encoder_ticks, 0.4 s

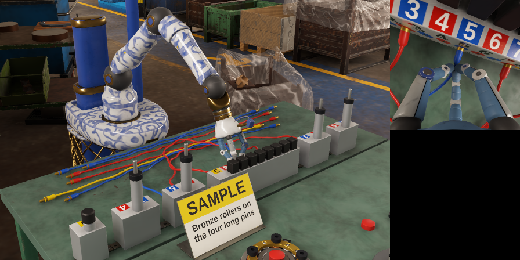R joints -16 38 -11 90 17 29 97, 665 89 56, 39 7 -92, -16 -98 -15, 0, tips 0 -11 147, 6 4 147, -3 5 143. Torso joints 504. Base. Camera 1652 -839 764, -73 56 -40, 61 79 -1
1867,2484,1917,3076,2238,2382,3147,0,0,-11,147,6,4,147,-3,5,143,504,0,0,2048

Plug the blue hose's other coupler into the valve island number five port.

1867,2483,1918,3078,2237,2382,3147,27,0,-22,146,19,11,146,-20,11,147,504,0,0,2048
